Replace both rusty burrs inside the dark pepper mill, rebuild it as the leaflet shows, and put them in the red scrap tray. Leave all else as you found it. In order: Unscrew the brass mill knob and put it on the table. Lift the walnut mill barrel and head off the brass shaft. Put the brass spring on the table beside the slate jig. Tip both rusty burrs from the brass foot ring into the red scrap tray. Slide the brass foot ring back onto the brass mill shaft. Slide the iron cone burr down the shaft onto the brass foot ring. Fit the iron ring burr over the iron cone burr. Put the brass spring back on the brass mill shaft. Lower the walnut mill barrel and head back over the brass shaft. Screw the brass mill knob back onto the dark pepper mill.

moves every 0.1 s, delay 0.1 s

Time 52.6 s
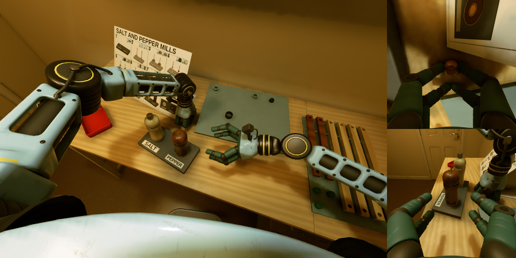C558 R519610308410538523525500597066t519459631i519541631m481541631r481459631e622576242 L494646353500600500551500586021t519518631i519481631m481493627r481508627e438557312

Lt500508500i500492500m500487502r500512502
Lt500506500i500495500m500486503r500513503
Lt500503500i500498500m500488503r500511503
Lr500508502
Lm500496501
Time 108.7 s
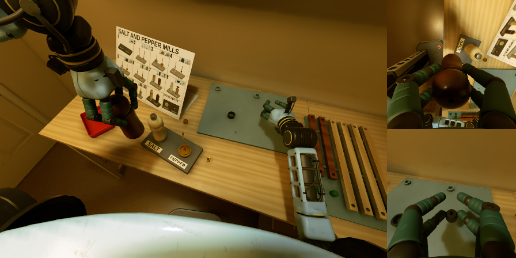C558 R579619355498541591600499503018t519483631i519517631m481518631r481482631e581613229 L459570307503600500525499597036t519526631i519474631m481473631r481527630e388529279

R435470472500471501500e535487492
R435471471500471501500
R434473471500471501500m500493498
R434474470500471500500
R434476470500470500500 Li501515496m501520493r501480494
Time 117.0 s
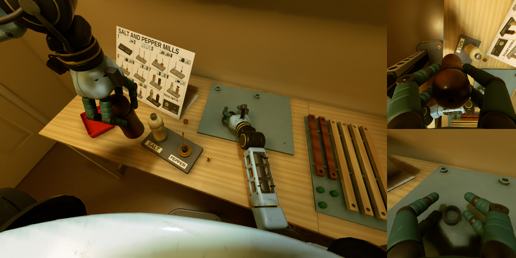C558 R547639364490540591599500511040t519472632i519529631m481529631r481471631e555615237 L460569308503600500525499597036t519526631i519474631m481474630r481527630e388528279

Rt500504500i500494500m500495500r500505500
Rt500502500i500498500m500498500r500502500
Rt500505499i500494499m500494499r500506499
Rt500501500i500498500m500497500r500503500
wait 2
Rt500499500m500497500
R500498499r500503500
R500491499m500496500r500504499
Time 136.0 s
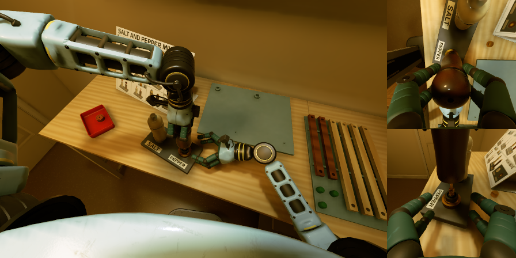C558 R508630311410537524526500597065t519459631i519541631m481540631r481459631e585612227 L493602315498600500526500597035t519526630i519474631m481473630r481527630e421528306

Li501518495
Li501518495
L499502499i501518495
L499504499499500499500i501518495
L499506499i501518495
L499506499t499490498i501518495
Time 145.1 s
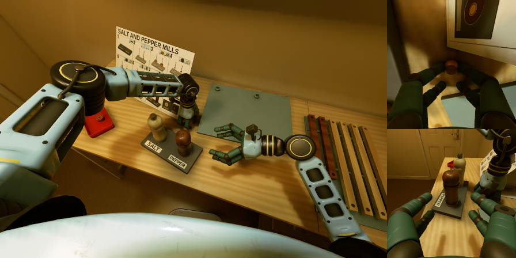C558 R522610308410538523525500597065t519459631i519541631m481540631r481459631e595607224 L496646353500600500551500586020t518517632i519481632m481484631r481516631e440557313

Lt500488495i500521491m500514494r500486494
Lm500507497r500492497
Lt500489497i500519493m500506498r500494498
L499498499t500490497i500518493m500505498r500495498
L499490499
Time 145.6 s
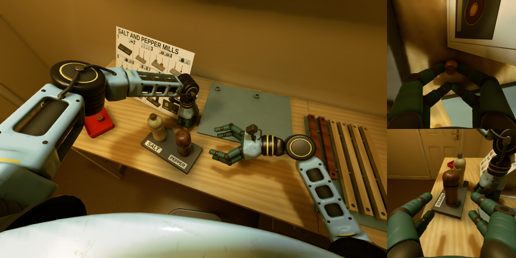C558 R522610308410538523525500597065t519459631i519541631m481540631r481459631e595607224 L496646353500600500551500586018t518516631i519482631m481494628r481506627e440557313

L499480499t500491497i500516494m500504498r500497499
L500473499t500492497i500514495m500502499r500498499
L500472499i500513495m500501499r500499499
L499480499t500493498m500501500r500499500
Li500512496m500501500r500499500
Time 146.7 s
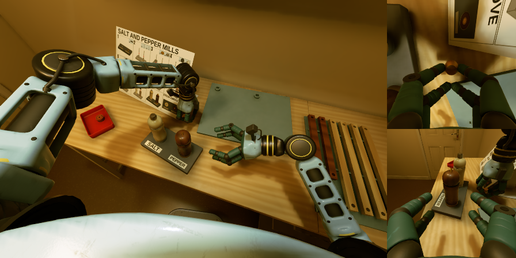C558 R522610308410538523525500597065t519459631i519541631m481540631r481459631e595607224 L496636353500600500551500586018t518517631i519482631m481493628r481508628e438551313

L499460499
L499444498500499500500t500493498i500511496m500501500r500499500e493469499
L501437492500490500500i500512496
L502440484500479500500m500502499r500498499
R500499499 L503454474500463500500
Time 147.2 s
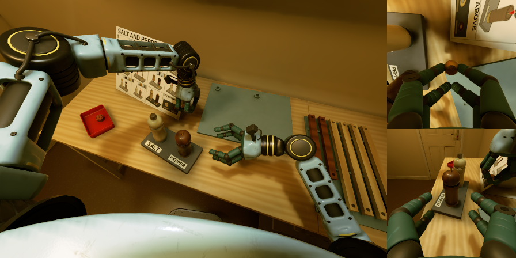C558 R522610308410538523525500597065t519459631i519541631m481540631r481459631e595607224 L496616352500600501546499589018t518517631i519482631m481492628r481508628e434542312

L503469467499451500500
L502480462499443500500
L501484460499440500500
L499484459499440500500
L498485459499441500500e491480492
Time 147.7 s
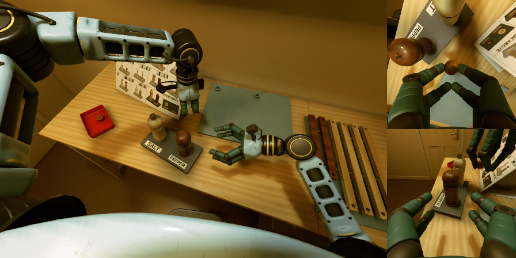C558 R522610308410538523525500597065t519459631i519541631m481540631r481459631e595607224 L498603336500600501463499593018t518517631i519482631m481493628r481507628e428529309

L496486461499444500500e492479491
L496488465499450500500
L496490473499462500500
L497493481499474500500
L498497489499486500500
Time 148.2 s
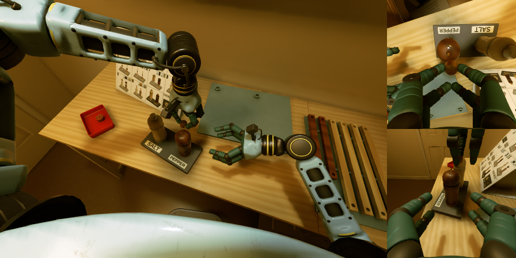C558 R522610308410538523525500597065t519459631i519541631m481540631r481459631e595607225 L496598322500600501413499549018t518517631i519482631m481493628r481507628e425522306

L499499495
hold
hold
L499500498499496500500
L497501498499491499500
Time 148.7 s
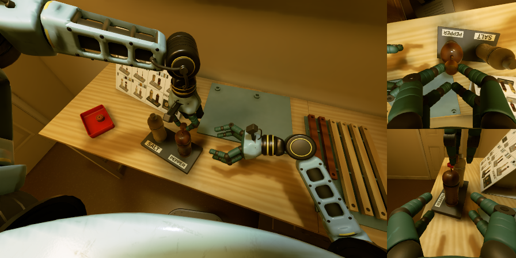C558 R522610308410538523525500597065t519459631i519541631m481540631r481459631e595607224 L496598321500600500410500544018t518517631i519482631m481493628r481507628e425522305

L495503497500484499500
L493504496500479500500
L493504495500479500500
L495503496500484500500
L497504497500491500500
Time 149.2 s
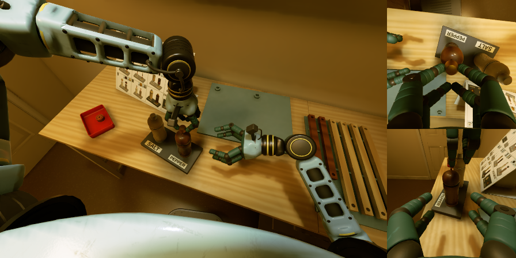C558 R522610308410538523525500597065t519459631i519541631m481540631r481459631e595607224 L494600320500600500402500521018t518517631i519482631m481493628r481507628e423521305

L498505498
L499507499
L500508499
L500507499
L499506499
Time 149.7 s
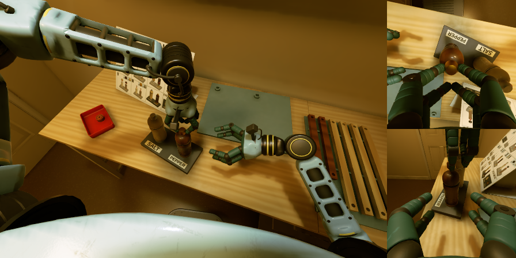C558 R522610308410538523525500597065t519459631i519541631m481540631r481459631e595607224 L494603320500600500401500516018t518517631i519482631m481493628r481507628e423522305

hold
hold
hold
L504500497500524500500
L508500496500549500500
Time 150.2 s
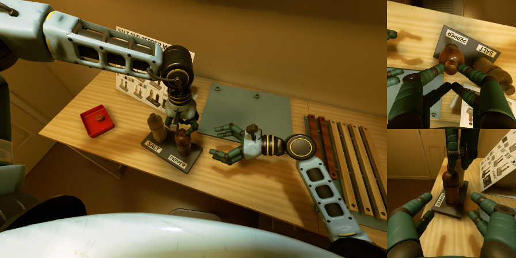C558 R522610308410538523525500597065t519459631i519541631m481540631r481459631e595607224 L494604320500600500401500517018t518517631i519482631m481493628r481507628e423523305

L510500494500567500500e506507505
L509499492500572500500e505506504
L507500489501573500500e503506503
L505500487501573500500e501507503
L502500487500573500500e499507502
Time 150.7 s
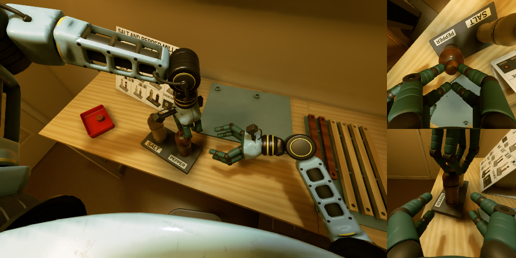C558 R522610308410538523525500597065t519459631i519541631m481540631r481459631e595607224 L497604317500600500461500592018t518517631i519482631m481493628r481507628e425526307

L499500487500573500500e497507501
L496500488500573500500m500501500r500499500e494507500
L494500488500573500500e492505499
L492500489500573500500
L490500491500573500500
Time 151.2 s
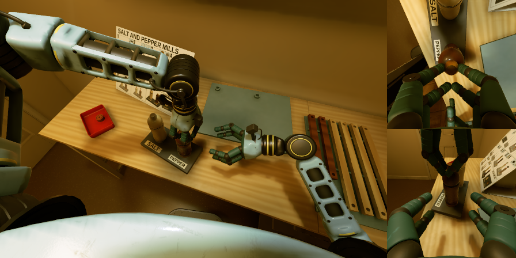C558 R522610308410538523525500597065t519459631i519541631m481540631r481459631e595607224 L497604312500600500565500576018t518517631i519483631m481493628r481507628e423528307

L488500494500573500500
L487500497500573500500i500511497m500499500r500501500
L487500499500574501500t500494498i500510497e488506497
L488500502500574501500e489504497
L489500504500573500500e490503496
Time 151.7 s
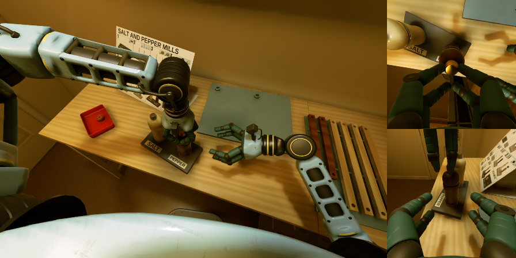C558 R522610308410538523525500597065t519459631i519541631m481540631r481459631e596607225 L492604311500600500597500475018t518517631i519482631m481492628r481508628e418532306

L490500506500573500500t500493498i500511496m500501500r500499500
L492500508500573500500
L494500510500574501500
L497500511500574501500
L500500512500573500500e502504502
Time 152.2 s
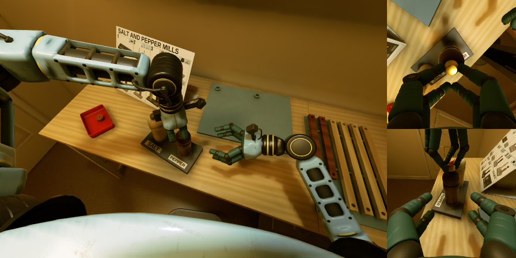C558 R522610308410538523525500597065t519459631i519541631m481540631r481459631e596607225 L488604315500600500509500400018t518517631i519483631m481492628r481508628e414535305

L503500511500573500500e502501502
L505500510500573500500
L507499508501574500500
L508499506501570500500t500495499i500507498m500499500r500501500
L506500503501549500500t500498499i500503499m500499500r500501500
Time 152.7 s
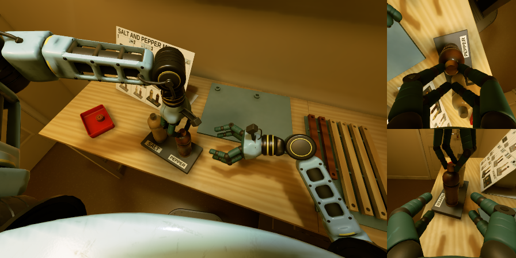C558 R522610308410538523525500597065t519459631i519541631m481540631r481459631e595607224 L490604319500600500415500447018t518517631i519482631m481492628r481508628e416536306

L503500500500526500500t500501500i500499500
L501500499t500503500i500497500m500497500r500503500
Lt500505500i500495500m500495500r500505500
Lt500507500i500493500m500489502r500511502
Lt500504500i500496500m500489502r500511502
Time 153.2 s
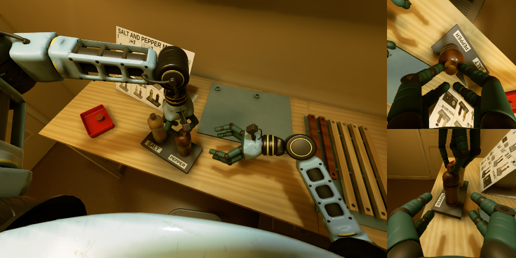C558 R522610308410538523525500597065t519459631i519541631m481540631r481459631e596607224 L491604320500600500405500468029t519522631i519477631m481487629r481513629e417537307

Li500499500m500490502r500510502
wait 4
Lm500499500
hold
Lr500501500
L499499499500497500500
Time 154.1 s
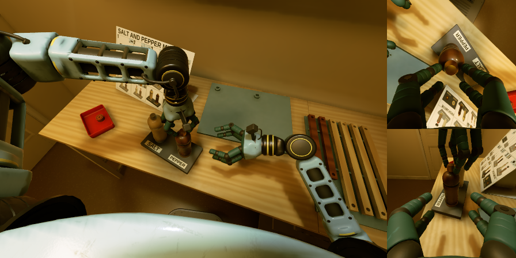C558 R522610308410538523525500597065t519459631i519541631m481540631r481459631e595607224 L491604320500600500405500467032t519524631i519476632m481477631r481523631e417537307

L496499497500478500500
L493499495500455500500e495496497
L491500493500438500500e493494496
L492500491500431500500e493494496
L494500489500429500500e496495497
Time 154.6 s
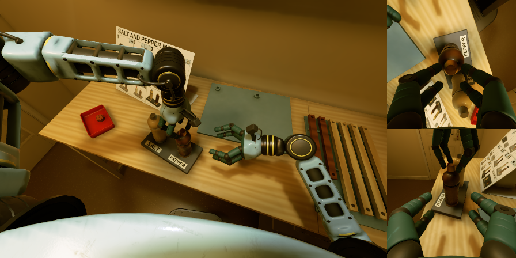C558 R522610308410538523525500597065t519459631i519541631m481540631r481459631e595607224 L489604318500600500444500417032t519524631i519476632m481477631r481523631e415536306

L496499488500429500500
L499499488500429500500
L501500487500429500500
L504500488500429500500e504495501
L506500489500429500500e507494502
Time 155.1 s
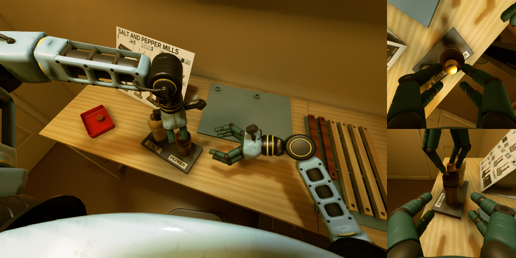C558 R522611308410538523525500597065t519459631i519541631m481540631r481459631e595607224 L489604313500600500547500412032t519524631i519476632m481477631r481524631e414534305

L508499491500429500500e508492502
L510499492501429500500
L511499495500429500500
L511500497500429500500
L511500500500429499500e512494503
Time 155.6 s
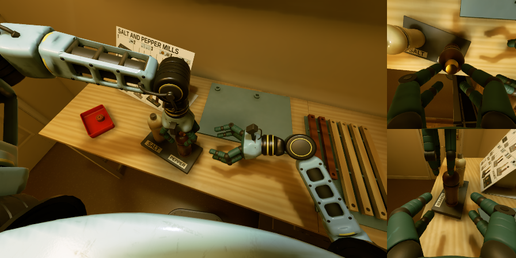C558 R522610308410538523525500597065t519459631i519541631m481540631r481459631e595607225 L492604310500600500599500489032t519524631i519476632m481477631r481524631e418531306

L511500502501429500500
L509499505500429500500
L509499506500429500500
L506499508500429499500
L504500510501429500500e508494501
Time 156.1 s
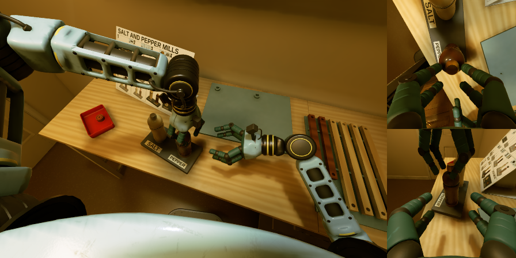C558 R522610308410538523525500597065t519459631i519541631m481540631r481459631e595607225 L497604312500600500557500582032t519524631i519476632m481477631r481524631e423529307

L501500511501429500500e505490499
L499499511500429500500
L497499510500429499500
L495499509500429500500
L492500507500429500500
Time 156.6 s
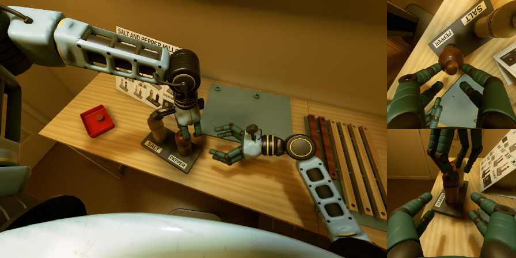C558 R522610308410538523525500597065t519459631i519541631m481540631r481459631e595607224 L497604318500600500445500583032t519524631i519476632m481477631r481524631e425526307

L491500506500432500500t500494499i500506499m500504500r500496500
L493499504501451500500
L496499501500474500500t500494500i500506500
L498500499500491500500i500504500m500504500r500496500
Lt500498499i500504499m500504499r500496499
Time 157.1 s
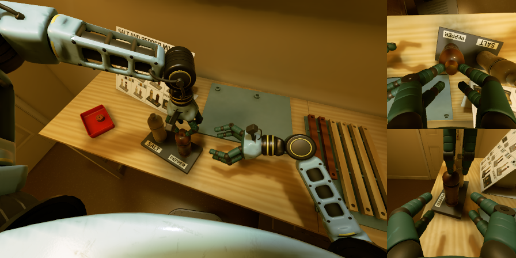C558 R522610308410538523525500597065t519459631i519541631m481540631r481459631e595607224 L495604320500600500406500533021t519518631i519481631m481480631r481520631e424524306

Lt500492496i500514494m500513495r500487495
Lt500486494i500522490m500520491r500480491
Lt500488495i500519491m500516493r500484493
Lt500488496i500519493m500509497r500491497
Lt500489497i500517494m500504499r500496499
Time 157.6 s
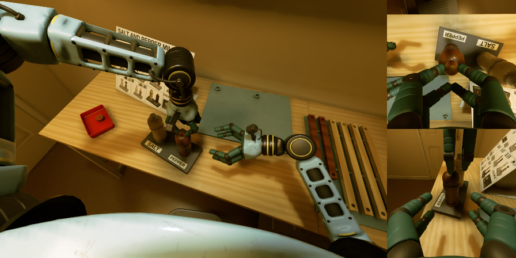C558 R522610308410538523525500597065t519459631i519541631m481540631r481459631e595607224 L495604320500600500406500533018t519517630i519483631m481494627r481506627e423525306

Lt500490497i500516494m500503499r500497499
Lt500491497i500515494m500502499r500498499
L500499499500502500500t500493498i500512496m500499501r500501501
L503499497500521500500t500494498i500510496m500498501r500502501e503499501
L506499495500545500500t500495498i500509497m500497501r500503501
L508499493500562500500i500508497m500497501r500503501
L507499491500569500500t500495499m500497501r500503501
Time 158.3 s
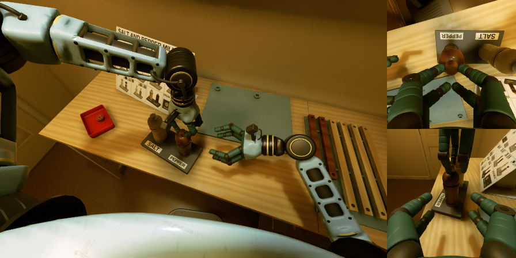C558 R522610308410538523525500597065t519459631i519541631m481540631r481459631e595607224 L496604319500600500427500569018t519517630i519483631m481491628r481509628e425525307

L505499489500571500500i500509497m500499500r500501500
L503499487500572500500t500494498i500510497m500501500r500499500e501506502
L500499487500571500500e500505501
L498500487500571500500i500509497m500501500e497504500
L496499488500571500500t500495498m500499500r500501500
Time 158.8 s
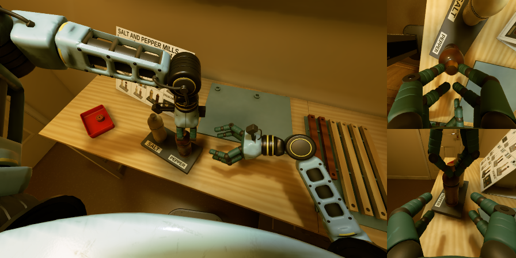C558 R522610308410538523525500597065t519459631i519541631m481540631r481459631e595607224 L498604314500600500527500596018t519517631i519483631m481491628r481509628e424528307

L493499489500571500500i500508497
L491499491500571500500t500495499
L489499493500572500500i500509497
L489499495500572500500t500493498i500510497m500502500r500498500e488504497
L488500497500571500500m500501500r500499500e488503496
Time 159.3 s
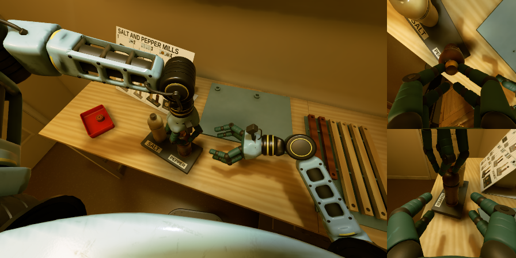C558 R522610308410538523525500597065t519459631i519541631m481540631r481459631e596607224 L494604311500600500598500521019t519517631i519483631m481490628r481510628e420531307

L488500500501571500500t500494498e488504496
L488499502500571500500t500495498i500509497m500499500r500501500e488506496
L489499505500572500500t500496499i500508498m500498501r500502501e491507497
L491500507500572500500i500507498e491504497
L493500508501571500500m500498501r500502501
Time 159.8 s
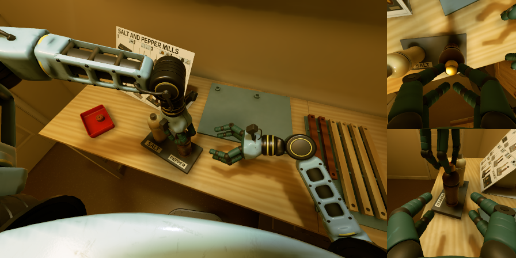C558 R522610308410538523525500597065t519459631i519541631m481540631r481459631e596607224 L489604312500600500564500424019t519517631i519483631m481490629r481511629e415533305

L495500509501571500500
L497499510500571501500t500496499i500506498m500498500r500502500
L500499511500572501500
L503500510500572500500e504505503
L505500510500572500500i500507498m500501500e505501503
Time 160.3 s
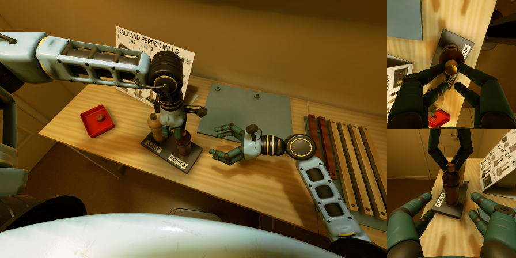C558 R522610308410538523525500597065t519459631i519541631m481540631r481459631e595607224 L489604317500600500463500407019t519517631i519482631m481487629r481513629e414536305

L507500508500571500500t500495498i500509497r500498499
L508499505501569500500i500507498m500502500
L507499503501550500500t500498500i500503499m500500499r500499500
Lt500501500i500499500m500498500r500502500
L501499499500509500500t500503500i500497500m500495500r500505501
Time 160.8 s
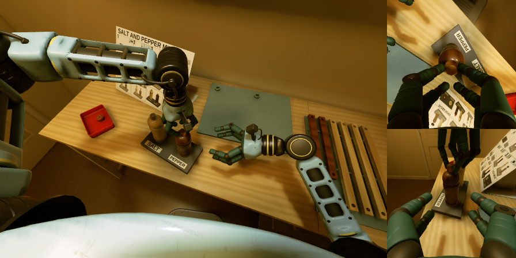C558 R522610308410538523525500597065t519459631i519541631m481540631r481459631e595607224 L491604320500600500406500466020t519518631i519482631m481489628r481511628e417536307

Lt500505500i500495500m500493501r500507501
hold
L500500499t500503500m500496501r500504501
Lm500496501r500504501
Lm500496501r500504501
Lm500496501r500504501
